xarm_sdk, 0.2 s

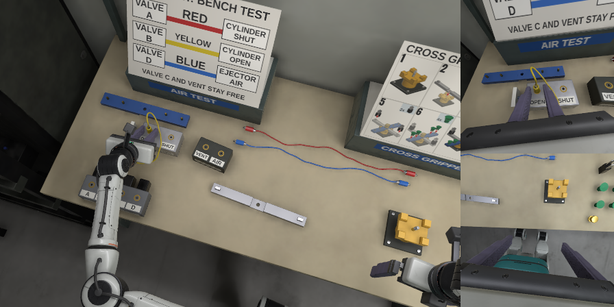R 301 -46 1118, 0 0 -100, 0 -100 0, 128. L 468 720 917, 68 12 -72, 17 -98 0, 31. Base. Camera 130 309 2024, 31 13 -94, 39 -92 1
right.set_servo_cartesian([301.4, -45.5, 1118.0, -179.9, 0.0, 0.0])
right.set_gripper_position(850)
left.set_servo_cartesian([467.8, 719.5, 917.0, -179.7, -43.8, 9.9])
left.set_gripper_position(206)
base.move(0.0, 0.0, 0.0)

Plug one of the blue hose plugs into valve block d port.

right.set_servo_cartesian([301.4, -45.6, 1117.9, -179.9, 0.0, 0.0])
left.set_servo_cartesian([448.6, 715.9, 945.8, -177.7, -43.5, 7.8])
base.move(0.1, 0.1, 0.0)
